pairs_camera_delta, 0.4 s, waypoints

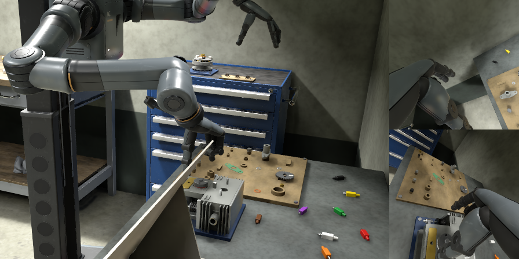R 18 78 1026, -2 94 33, 71 -22 67, 57, tips 17 -4 124, 28 95 127, 6 44 75, -13 40 66. L 204 -282 1372, -5 95 32, -99 -7 7, 96, tips 17 13 122, 29 -106 123, 6 -107 125, -18 -107 121. Base. Camera 522, 4 -95 -32

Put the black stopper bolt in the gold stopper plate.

R: position x=-14 y=-21 z=+80 rotation rx=-3.1 ry=+5.2 rz=+0.3 grip=-25 thumb thumb_x=+0 thumb_y=+19 thumb_z=-16 index index_x=-1 index_y=-16 index_z=-17 middle middle_x=+0 middle_y=+0 middle_z=-1 ring ring_x=+0 ring_y=+0 ring_z=+0 | L: position x=-1 y=-1 z=+0 rotation rx=+0.0 ry=+0.0 rz=-0.1 | base forward=+0 left=+0 turn_left=+0.0
